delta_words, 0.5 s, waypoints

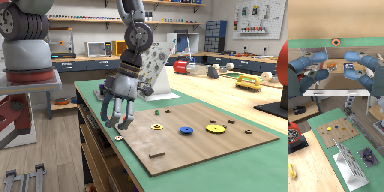R -92 240 547, -32 94 -13, 40 1 -91, 28, tips 19 -22 130, 18 22 131, -18 22 131, -18 -22 130. Base. Camera 289, 0 27 96, 100 0 0

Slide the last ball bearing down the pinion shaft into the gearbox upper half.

R down 41 near 1i500501500m500500500r500500500 B500500500
